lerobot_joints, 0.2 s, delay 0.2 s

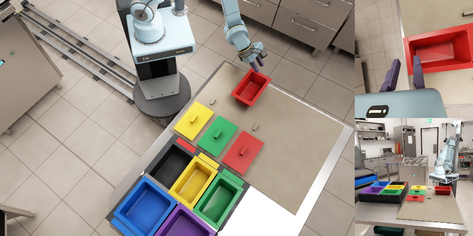R joints -67 37 -25 117 145 18 39, 459 421 121, 50 44 -74, 66 -75 0, 29. Torso joints 558. Camera 1095 -10 1081, -45 4 -89, 20 98 -6
{"j1.pos": -67.0, "j2.pos": 37.4, "j3.pos": -25.3, "j4.pos": 116.6, "j5.pos": 144.7, "j6.pos": 17.9, "j7.pos": 39.2, "grip.pos": 41, "t1.pos": 558.1}

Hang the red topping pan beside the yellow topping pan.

{"j1.pos": -70.1, "j2.pos": 44.6, "j3.pos": -28.8, "j4.pos": 113.6, "j5.pos": 143.3, "j6.pos": 22.3, "j7.pos": 42.8, "grip.pos": 0, "t1.pos": 558.1}
